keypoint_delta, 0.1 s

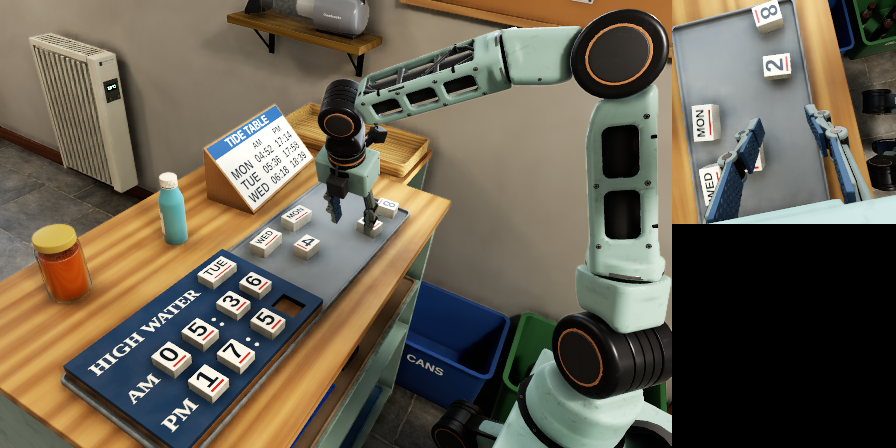R 81 540 770, 16 93 33, 89 0 -45, 58. Base. Camera 638, 5 58 81, 100 -9 0

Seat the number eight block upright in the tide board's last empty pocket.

R532502553499500500500500502 B500500500
